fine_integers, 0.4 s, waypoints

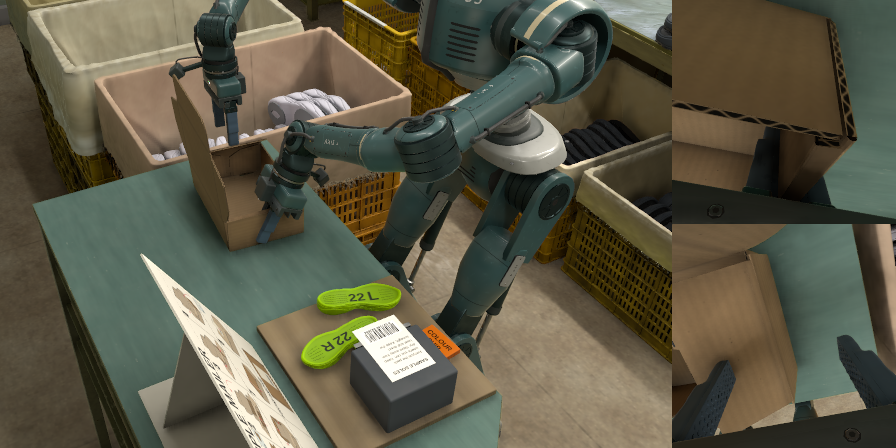R 464 -239 110, 2 11 -99, -11 -99 -11, 85. L 503 -2 21, 45 -3 -89, 9 100 1, 9. Base. Camera 972 1055 966, -40 -67 -62, -87 50 2
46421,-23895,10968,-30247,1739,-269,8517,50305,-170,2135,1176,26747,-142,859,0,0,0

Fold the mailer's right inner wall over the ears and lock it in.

47048,-22109,6674,-31535,1759,-1939,6146,50391,64,1226,1234,26374,52,0,-5,13,5
